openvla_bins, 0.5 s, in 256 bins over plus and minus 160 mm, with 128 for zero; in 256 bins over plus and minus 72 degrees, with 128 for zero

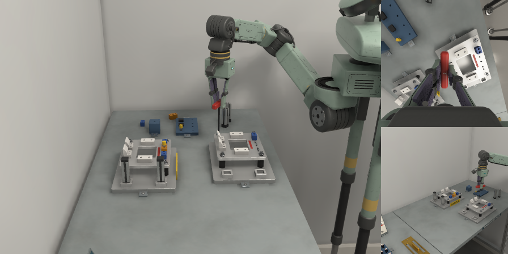R 94 -81 1414, 1 91 41, 89 18 -42, 14. Base. Camera 669, -1 -92 -40

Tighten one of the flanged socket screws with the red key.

128 128 128 128 225 171 0 128 128 128
